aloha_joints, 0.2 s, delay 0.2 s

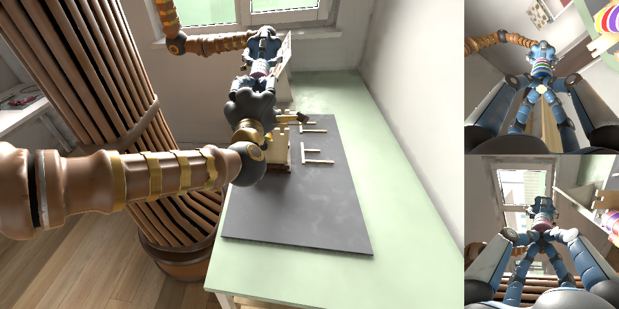R joints 86 64 -133 107 164 -52 96, 434 -128 335, 4 100 4, -69 5 -73, 20, tips 0 -19 179, 19 0 179, 0 20 178, -20 0 179. L joints -60 -22 54 110 106 -82 -78, 440 35 339, -4 -100 -2, -8 2 -100, 16, tips 0 17 178, 18 0 179, 0 -18 178, -17 0 179. Torso joints 542. Base. Camera 470 -690 602, -17 73 -66, 99 13 -11
[-1.055, -0.376, 0.945, 1.924, 1.844, -1.432, -1.367, 0.08, 0.000, 0.017, 0.178, 0.018, 0.000, 0.179, 0.000, -0.018, 0.178, -0.017, 0.000, 0.179, 1.496, 1.117, -2.322, 1.876, 2.864, -0.910, 1.678, 0.10, 0.000, -0.019, 0.179, 0.019, 0.000, 0.179, 0.000, 0.020, 0.178, -0.020, 0.000, 0.179, 0.542, 0.000, 0.000, 0.000]

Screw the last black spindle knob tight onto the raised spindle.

[-1.002, -0.349, 0.922, 1.928, 1.815, -1.469, -2.045, 0.01, -0.001, 0.001, 0.169, -0.006, 0.002, 0.164, 0.000, 0.001, 0.167, 0.007, 0.001, 0.163, 1.502, 1.124, -2.332, 1.887, 2.878, -0.893, 2.439, 0.02, 0.000, -0.007, 0.172, -0.001, 0.000, 0.169, -0.001, 0.004, 0.169, -0.001, -0.003, 0.169, 0.541, 0.000, 0.000, 0.000]
